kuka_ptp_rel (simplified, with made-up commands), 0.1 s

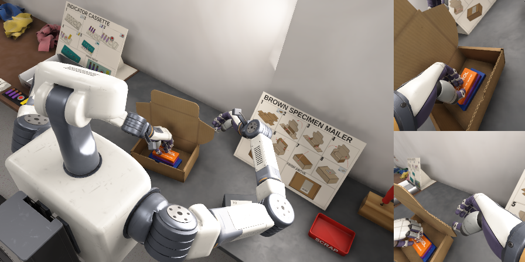R joints 59 28 -63 72 100 -45 13, 636 -8 170, -30 68 -67, 91 41 0, 20, tips 15 30 124, 21 64 125, 4 65 125, -12 64 121, -28 67 110. L joints 64 50 -95 118 28 -54 64, 482 132 62, 1 0 -100, -92 39 -1, 12, tips 16 -35 123, 21 -61 124, 4 -63 124, -12 -65 122, -28 -67 109. Torso joints 767. Base. Camera -204 -427 1134, 59 35 -73, 57 -82 6

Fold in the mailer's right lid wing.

R: PTP_REL {A1 -0.67, A2 1.56, A3 -0.15, A4 2.76, A5 -0.78, A6 0.61, A7 1.48}
R: GRIP(43.9)
R: SET_thumb({thumb_x 0.0, thumb_y -12.0, thumb_z 0.0})
R: SET_index({index_x 0.0, index_y 12.0, index_z 0.0})
R: SET_middle({middle_x 0.0, middle_y 8.0, middle_z 0.0})
R: SET_ring({ring_x 0.0, ring_y 9.0, ring_z 1.0})
R: SET_little({little_x -1.0, little_y 11.0, little_z 0.0})
L: GRIP(18.9)
